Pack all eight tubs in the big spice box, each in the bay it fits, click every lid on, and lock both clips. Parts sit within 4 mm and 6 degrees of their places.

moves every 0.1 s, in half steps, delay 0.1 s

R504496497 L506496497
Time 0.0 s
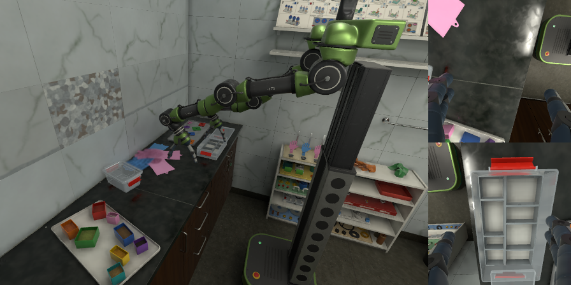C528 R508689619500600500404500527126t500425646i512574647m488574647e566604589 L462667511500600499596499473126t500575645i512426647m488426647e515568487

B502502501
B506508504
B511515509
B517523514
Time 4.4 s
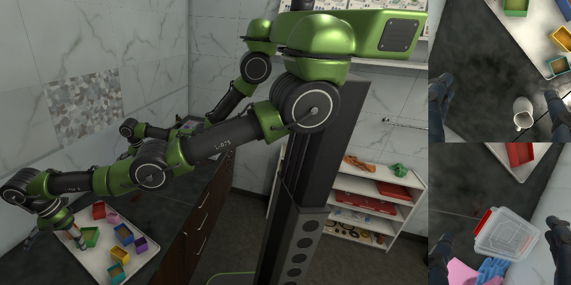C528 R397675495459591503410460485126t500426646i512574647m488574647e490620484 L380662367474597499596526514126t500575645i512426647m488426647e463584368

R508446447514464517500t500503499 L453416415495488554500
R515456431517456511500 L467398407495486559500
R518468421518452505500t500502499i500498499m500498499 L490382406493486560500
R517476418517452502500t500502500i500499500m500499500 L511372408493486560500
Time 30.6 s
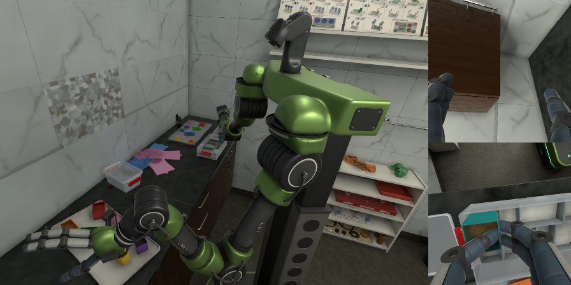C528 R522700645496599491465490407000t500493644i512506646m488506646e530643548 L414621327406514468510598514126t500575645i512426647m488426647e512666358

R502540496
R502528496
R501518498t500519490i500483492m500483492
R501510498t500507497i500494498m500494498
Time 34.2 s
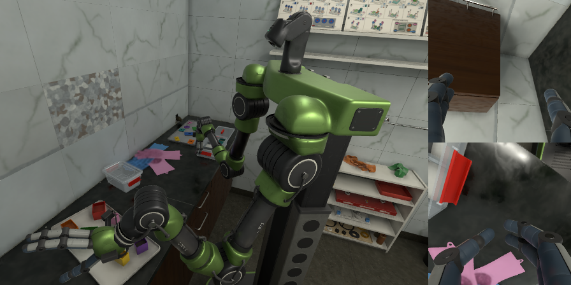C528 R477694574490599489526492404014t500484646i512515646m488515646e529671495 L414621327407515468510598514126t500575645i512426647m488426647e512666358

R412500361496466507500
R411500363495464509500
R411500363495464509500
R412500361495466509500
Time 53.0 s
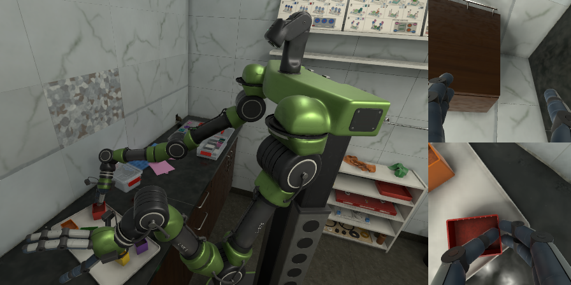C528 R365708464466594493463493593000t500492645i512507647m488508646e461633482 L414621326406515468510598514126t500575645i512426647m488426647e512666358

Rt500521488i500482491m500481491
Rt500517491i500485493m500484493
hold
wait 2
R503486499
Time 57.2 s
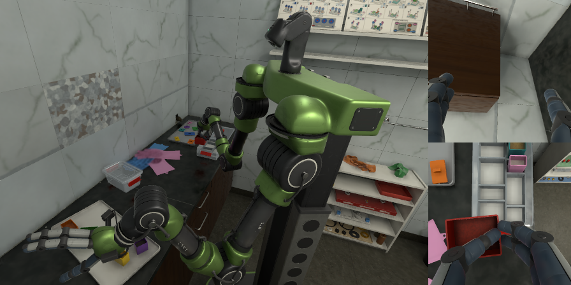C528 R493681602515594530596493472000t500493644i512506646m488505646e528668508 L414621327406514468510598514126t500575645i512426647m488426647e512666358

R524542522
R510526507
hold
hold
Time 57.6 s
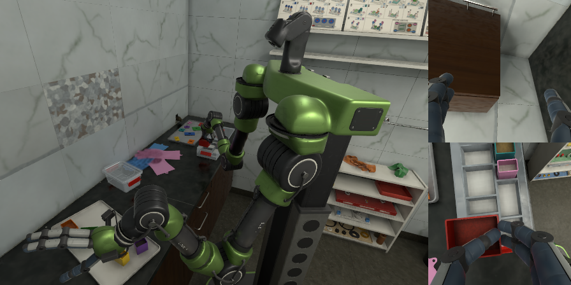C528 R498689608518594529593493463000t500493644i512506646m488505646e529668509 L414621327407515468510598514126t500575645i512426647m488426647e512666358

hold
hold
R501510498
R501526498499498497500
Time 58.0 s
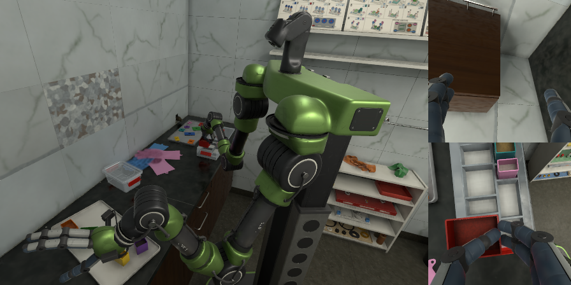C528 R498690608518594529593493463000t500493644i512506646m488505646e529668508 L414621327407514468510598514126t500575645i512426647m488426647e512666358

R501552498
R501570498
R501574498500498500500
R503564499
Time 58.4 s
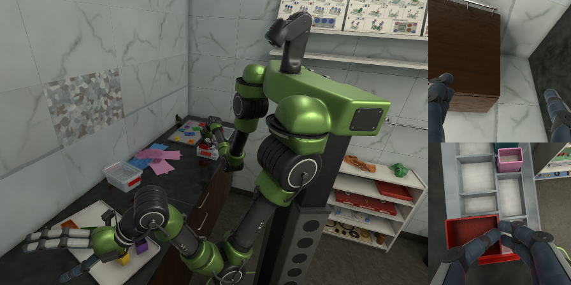C528 R498699608520594529593492464000t500493644i512506646m488505646e530668507 L414621327407515468510598514126t500575645i512426647m488426647e512666358

R503546499t500524486m500477487
R503532499t500518490i500484491m500482491
R501516498t500506497i500494497m500494497
Rt500499500i500501500m500501500
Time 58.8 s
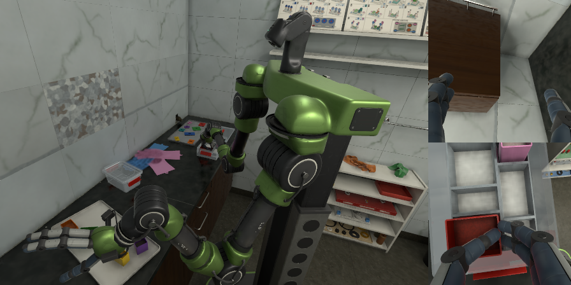C528 R498708608519594529593492465000t500493644i512506646m488505646e530669505 L414621327407515468510598514126t500575645i512426647m488426647e512666358

Rt500498500i500502500m500502500
Rt500497500i500503500m500503500
Rt500497500i500504500m500504500
Rt500494500i500505500m500506500
Rt500495501i500505500
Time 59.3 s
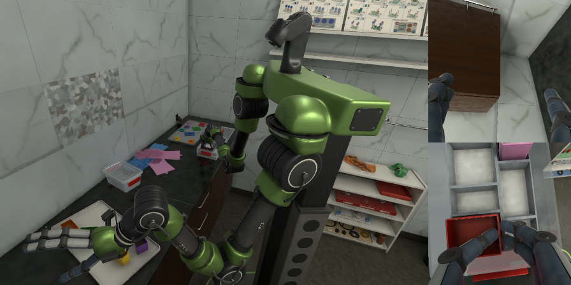C528 R498708608519594529593492465003t500489644i512509646m488509646e530669505 L414621327407515468510598514126t500575645i512426647m488426647e512666358

Rt500495501m500504500
hold
Rt500496501
hold
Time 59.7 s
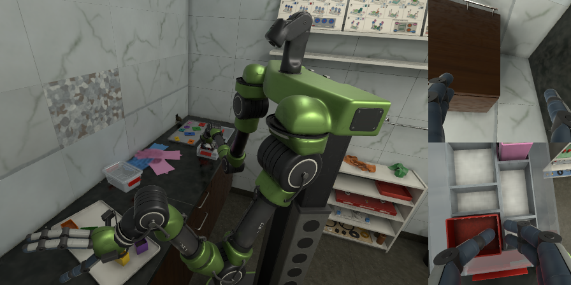C528 R498708608519594529593492465013t500484645i512514646m488514646e530669504 L414621327407515468510598514126t500575645i512426647m488426647e512666358

Rt500497501
hold
Rt500497502i500500501
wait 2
R503490499
R501476498
R494454485500494500500t500499500
R485438465500486500500t500503499
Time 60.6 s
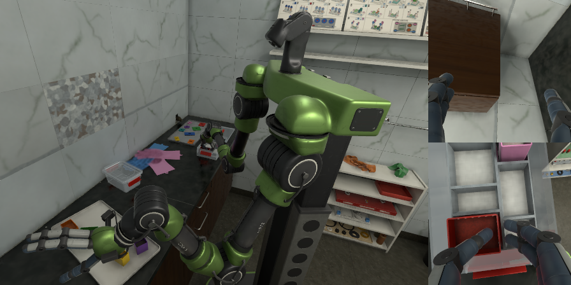C528 R498707608519594529593492465016t500481647i512514647m488514646e530669505 L414621327407515468510598514126t500575645i512426647m488426647e512666358

R468440428500470500500
R454450396500458500500
R441468370500448500500
R434480357500442500500
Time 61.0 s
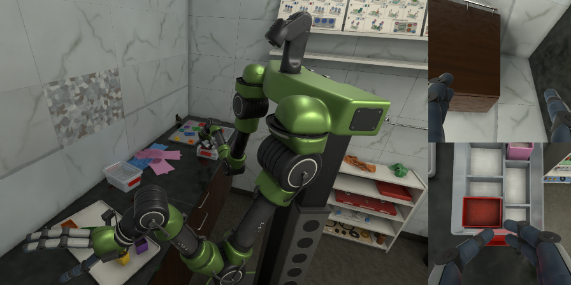C528 R493697598515594532597492479014t500484646i512514647m488514646e531670499 L414621327407514468510598514126t500575645i512426647m488426647e512666358

R431490351497438501500
R431496351497436501500
R431498351497438501500
R431500351499438502500
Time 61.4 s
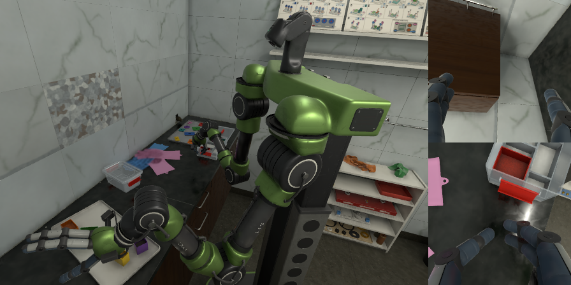C528 R481694573503594535599492514013t500484646i512514647m488514646e535672485 L414621326407515468510598514126t500575645i512426647m488426647e512666358

R431500351499438502500
R431500351497436501500i500501500
R432500349497436501500
R433500352497436501500
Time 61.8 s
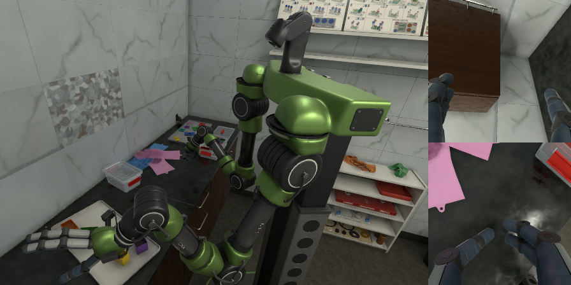C528 R469694547490594534587492549013t500484646i512514647m488514646e542672476 L414621326407515468510598514126t500575645i512426647m488426647e512666358

R433502352497438501500
R433502352497438501500
R434500350497436501500
R434500350497436501500
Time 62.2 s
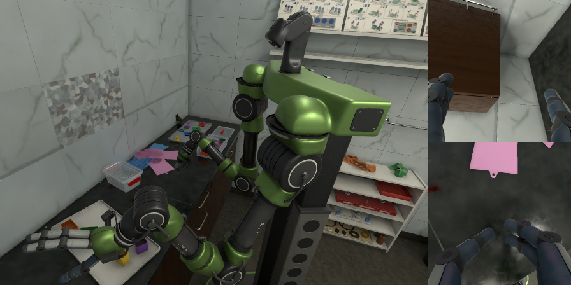C528 R457694522479594528563492577014t500484646i512515647m488514646e546672475 L414621326407515468510598514126t500575645i512426647m488426647e512666358

R434500350497436501500
R434500350497436501500
R435500351497436501500
R434500350497436501500m500501501
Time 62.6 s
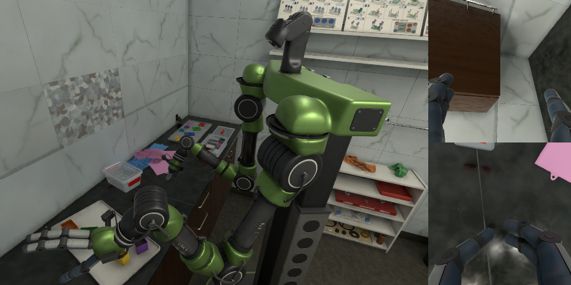C528 R445694496470594518531492595014t500484646i512515647m488514646e544672478 L414621326407515468510598514126t500575645i512426647m488426647e512666358

R435500348497436501500
R435500348497436501500
R436498349496436500500
R436498349496436500500
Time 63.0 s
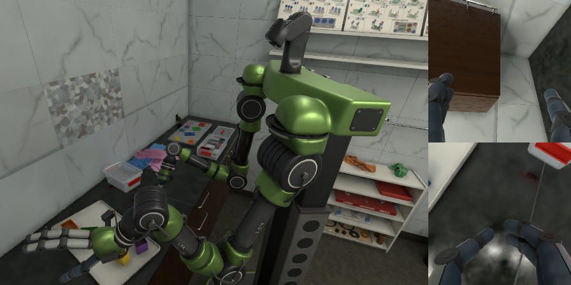C528 R434695470466594506493492599014t500484646i512515647m488515647e532672480 L414621326407515468510598514126t500575645i512426647m488426647e512666358

R436498349497436501500
R435498348497438501500
R436500347497438501500
R437500347498436499500
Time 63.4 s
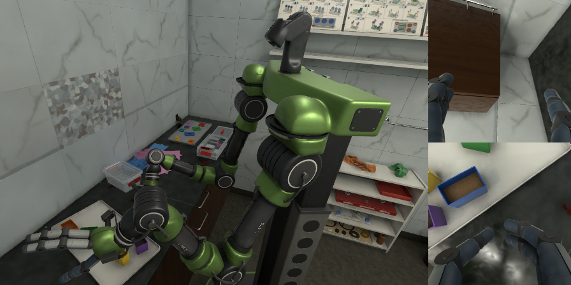C528 R423695443467594492457493590014t500484646i512515647m488515647e514669476 L414621326407515468510598514126t500575645i512426647m488426647e512666358

R438504350498436499500
R438508355498438499500t500499500
R446518373497446501500
R457526395497456501500
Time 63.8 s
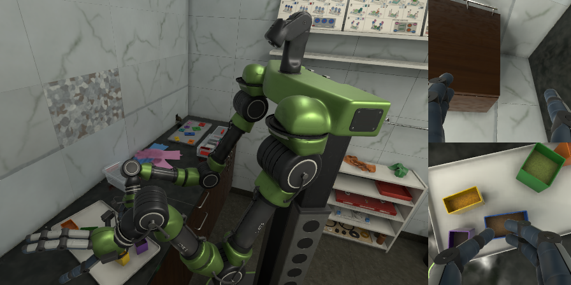C528 R412696417473594480427493568014t500484646i512515647m488515647e495661466 L414621326407515468510598514126t500575645i512426647m488426647e512666358

R474530431497472501500
R486528463499484502500
R496520486
hold
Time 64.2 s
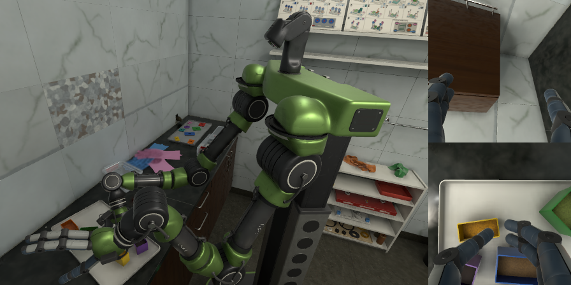C528 R406701402477594474415494552015t500483646i512515647m488515647e484652458 L414621326407515468510598514126t500575645i512426647m488426647e512666358

hold
R502498501500500500500
hold
hold
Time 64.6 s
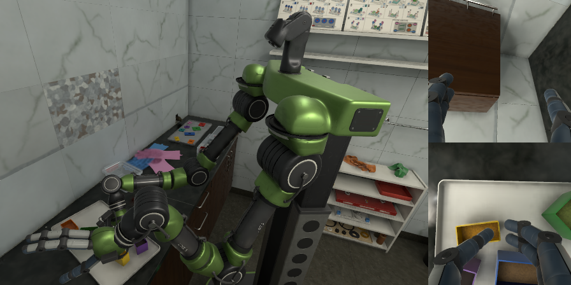C528 R406702402477594474414493551015t500483646i512515647m488515647e483652458 L414621326407515468510598514126t500575645i512426647m488426647e512666358

R502510501
R502522501500498500500
R502530501
R501530503
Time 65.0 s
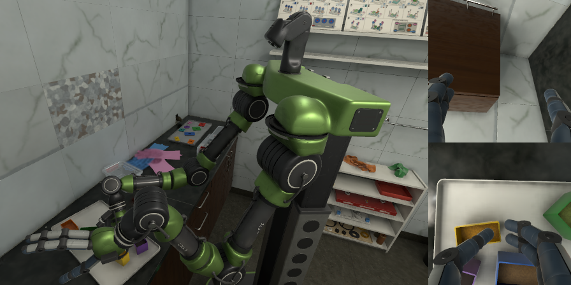C528 R406703401478594474414494551015t500483646i512515647m488515647e483651458 L414621326407515468510598514126t500575645i512426647m488426647e512666358

R501520503
hold
hold
R504500502t500505500i500495500m500494500
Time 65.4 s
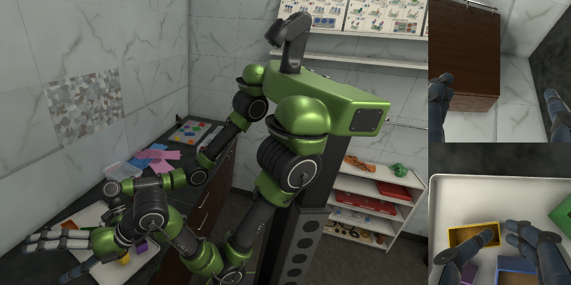C528 R405708401478594474414494550015t500483646i512515647m488515647e483651458 L414621326407515468510598514126t500575645i512426647m488426647e512666358

Ri500494500
Rt500506500m500493500
Rt500506499i500494499m500493499
Rt500505500i500494500m500494500
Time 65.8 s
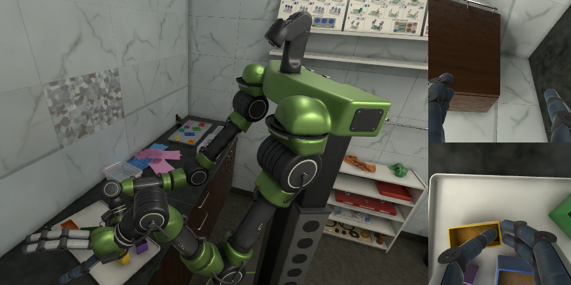C528 R405708401478594474414494550004t500488646i512510647m488509647e483651458 L414621326407515468510598514126t500575645i512426647m488426647e512666358

Rt500505500m500498499
Rt500504498i500496498m500495497
Rt500515492i500488494m500486493
Rt500524484i500480488m500478488
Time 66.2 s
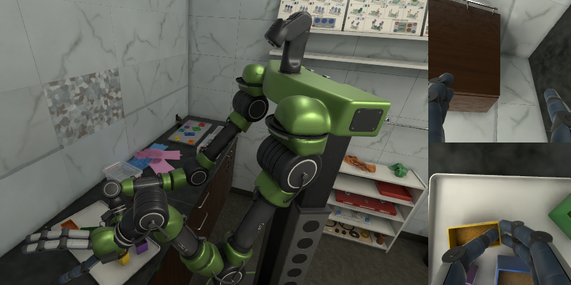C528 R405708401478594474414494550000t500491646i512507648m488507647e483651458 L414621326407515468510598514126t500575645i512426647m488426647e512666358

Rt500526482i500478487m500477487
Rt500526483
Rt500525484
Rm500477488
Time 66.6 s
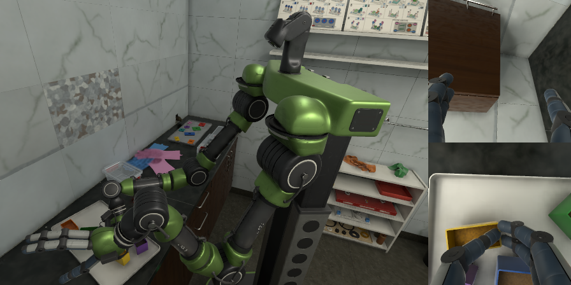C528 R405708401478594474414494550000t500493644i512506646m488506646e483651458 L414621326407515468510598514126t500575645i512426647m488426647e512666358

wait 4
R501498503
hold
hold
hold
R502486501
R504470502
R503444504
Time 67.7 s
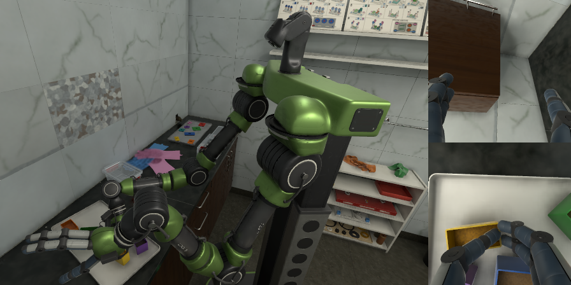C528 R405708402478594474414494550000t500493644i512506646m488506646e483651458 L414621326407515468510598514126t500575645i512426647m488426647e512666358

R506424510498502499500
R515412531500512500500
R529414559500524500500
R547430594499538502500
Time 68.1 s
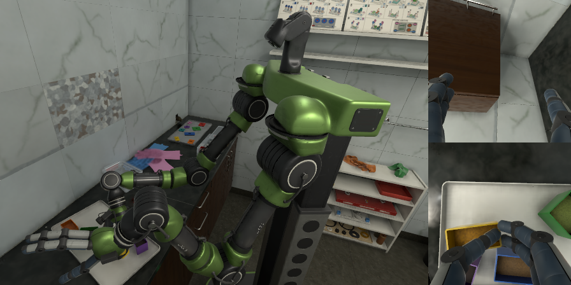C528 R406696403477594474415494552000t500493644i512506646m488506646e484652459 L414621326406515468510598514126t500575645i512426647m488426647e512666358

R559450621499548502500
R566470638500554500500
R569484645501556498500
R568494646501556498500
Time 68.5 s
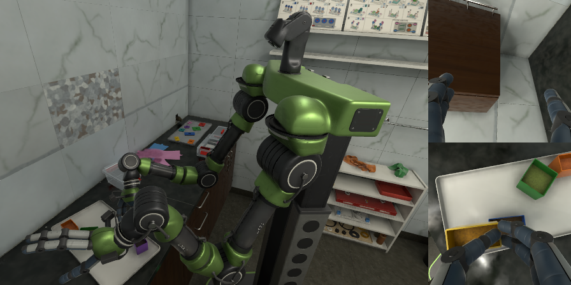C528 R413687418471593479428493569000t500493644i512506646m488506646e497662468 L414621326406515468510598514126t500575645i512426647m488426647e512666358

R571498646501556498500
R571500646501558498500
R571500646501558498500
R568500646503560499500
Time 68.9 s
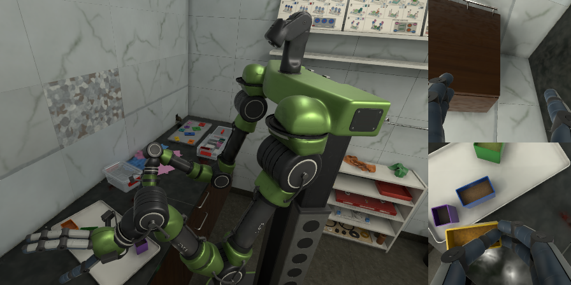C528 R425686447466594491458493591000t500493644i512506646m488506646e514669477 L414621326406515468510598514126t500575645i512426647m488426647e512666358

R568502646503558499500
R568502646503558499500
R568502646503560499500t500524485i500478487
R567500645503560499500
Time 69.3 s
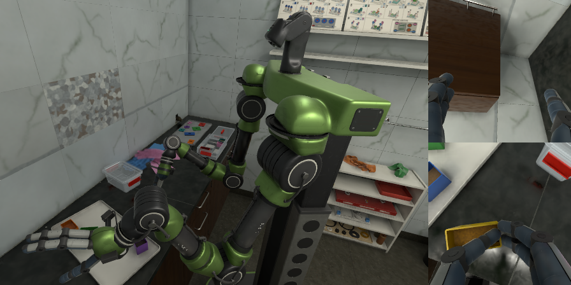C528 R437686472466594504491493599000t500493644i512506646m488506646e531672481 L414621326406514468510598514126t500575645i512426647m488426647e512666358

R567500645503560499500
R568500646501558498500
R567502648501558498500
R567502648503558499500
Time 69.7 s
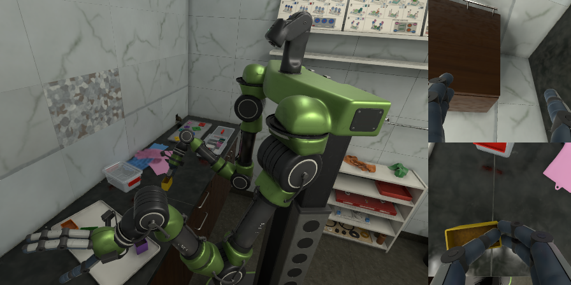C528 R448686497470594515526493596000t500493644i512506646m488506646e541672479 L414621326406514468510598514126t500575645i512426647m488426647e512666358

R566500647503560499500
R568500646503560499500
R567500648503560499500
R567502648503560499500
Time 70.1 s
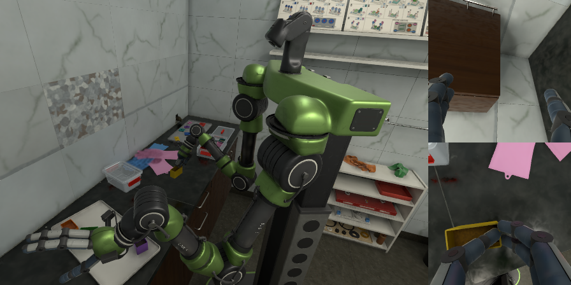C528 R459686523477594524557493582000t500493644i512506646m488506646e542672477 L414621326406515468510598514126t500575645i512426647m488426647e512666358

R567500648501560498500
R567500648502558496500
R566500650502558496500
R566500650504558497500
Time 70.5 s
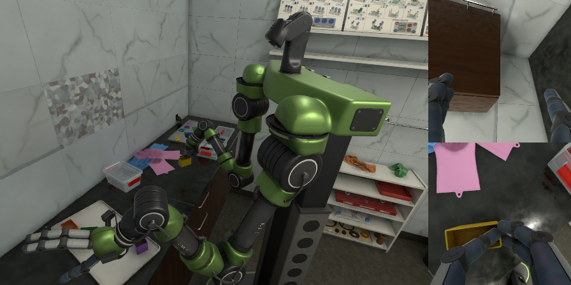C528 R470686548487594531582492557000t500493644i512506646m488506646e538673481 L414621326406515468510598514126t500575645i512426647m488426647e512666358

R566500650503560499500
R568500651503560499500
R569500649501560498500
R569500649501558498500
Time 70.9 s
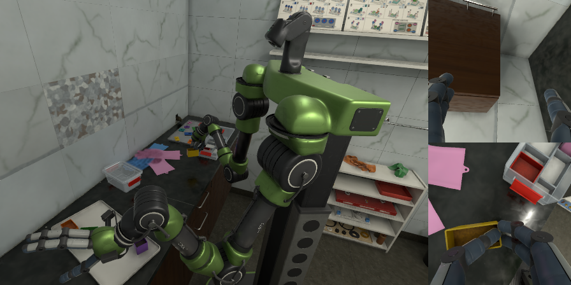C528 R482686574499594533596491526000t500493644i512506646m488506646e533672491 L414621327406515468510598514126t500575645i512426647m488426647e512666358

R566500650501558498500
R566502650503558499500
R565502645503556499500
R560506628503550499500
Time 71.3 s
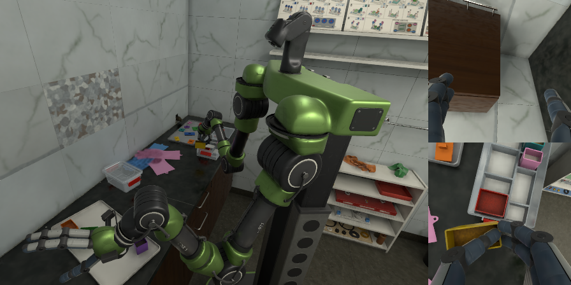C528 R493686599511594531599491492000t500493644i512506646m488506646e529668507 L414621327406514468510598514126t500575645i512426647m488426647e512666358

R551510607501542498500
R536514576501530498500
R523516549503520499500
R513512523
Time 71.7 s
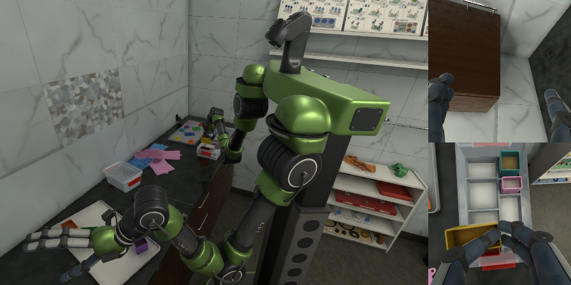C528 R502688619520594526594490466000t500493644i512506646m488506646e528663520 L414621327406514468510598514126t500575645i512426647m488426647e512666358

hold
hold
hold
hold
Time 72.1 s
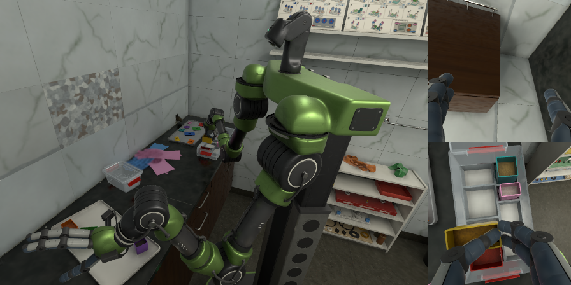C528 R503690622521594527592490462000t500493644i512506646m488506646e528663521 L414621327407515468510598514126t500575645i512426647m488426647e512666358

hold
hold
hold
R502496496
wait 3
R502508496
R502518496498500499500t500524486m500476487
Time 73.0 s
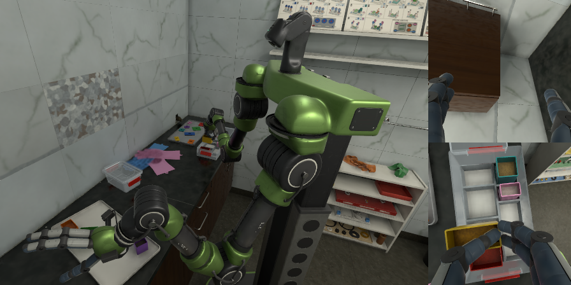C528 R503690622521594527592490462000t500493644i512506646m488506646e528663521 L414621327407515468510598514126t500575645i512426647m488426647e512666358

R502538496
R503552499498502499500
R503564499
R504564497
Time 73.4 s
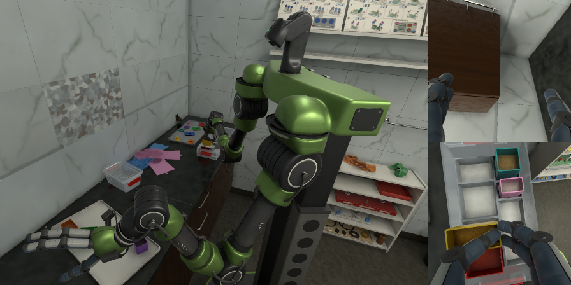C528 R503697622522594525592489462000t500493644i512506646m488506646e528663520 L414621327407515468510598514126t500575645i512426647m488426647e512666358

R502554496
R502540496
R501528498
R503518499t500519490i500483491m500482491
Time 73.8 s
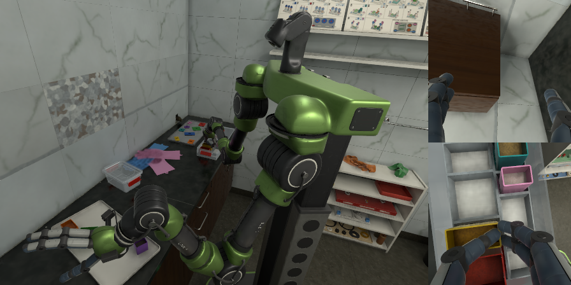C528 R503706622522594525592489462000t500493644i512506646m488506646e529664518 L414621327407515468510598514126t500575645i512426647m488426647e512666358

R503510499t500506497i500494497m500494497
Rt500499500i500501500m500501500
Rt500498500i500502500m500502500
Rt500497500i500503500m500503500
Rt500496500i500504500m500504500
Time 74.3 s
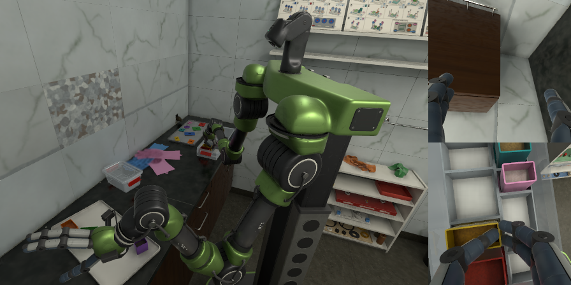C528 R503708622522594525592489462000t500491644i512508646m488508647e529664518 L414621327407514468510598514126t500575645i512426647m488426647e512666358

R501500498t500494501i500506500m500507500
Rt500492501m500505500
Rt500492502
Rt500492502
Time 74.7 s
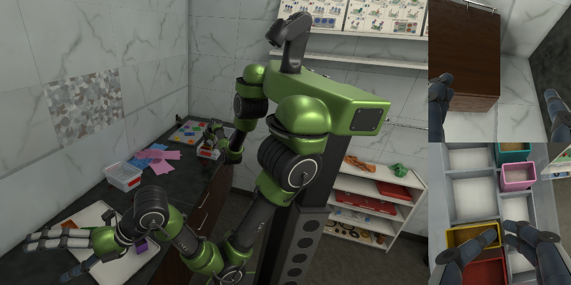C528 R503708622522594526592489462010t500486644i512513646m488513647e529664518 L414621327406514468510598514126t500575645i512426647m488426647e512666358

Rt500493502m500501500
hold
Rt500494502
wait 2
R504492497t500496501
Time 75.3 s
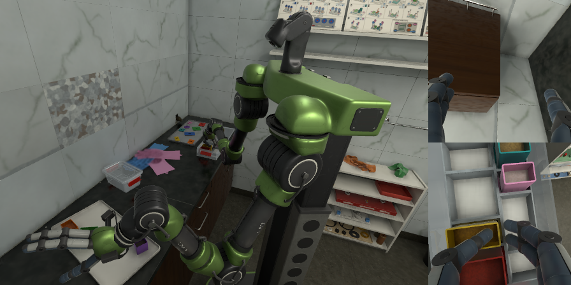C528 R503708622522594526592490462016t500482645i512514646m488514647e529664518 L414621327407515468510598514126t500575645i512426647m488426647e512666358

R502478496t500497501
R495456484500494500500
R487438466500486500500t500504500
R469438431497474501500t500505499
